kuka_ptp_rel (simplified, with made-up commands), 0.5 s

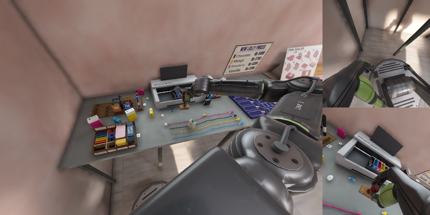R joints 84 90 -99 123 45 -64 76, 406 -433 942, 0 0 -100, 87 -49 0, 15, tips 15 33 123, 24 64 125, 6 62 124, -10 43 56, -22 42 51. L joints -44 12 5 107 42 -55 7, 109 186 632, -40 -54 -74, -85 -8 52, 96, tips 15 12 123, 21 -106 124, 4 -106 125, -13 -107 122, -28 -104 102. Torso joints 451. Base. Head -33 48. Camera 85 -45 1419, 57 -36 -74, -54 -84 0

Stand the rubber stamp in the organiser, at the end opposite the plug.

R: PTP_REL {A1 3.06, A2 -18.07, A3 -3.22, A4 5.17, A5 -2.61, A6 -13.61, A7 16.62}
R: GRIP(0.1)
R: SET_thumb({thumb_x -1.0, thumb_y -4.9, thumb_z 2.9})
R: SET_index({index_x 0.0, index_y 2.3, index_z 0.3})
R: SET_middle({middle_x 0.1, middle_y 1.9, middle_z 1.2})
L: PTP_REL {A1 -0.01, A2 -0.04, A3 -0.02, A4 0.03, A5 -0.08, A6 0.01, A7 0.03}
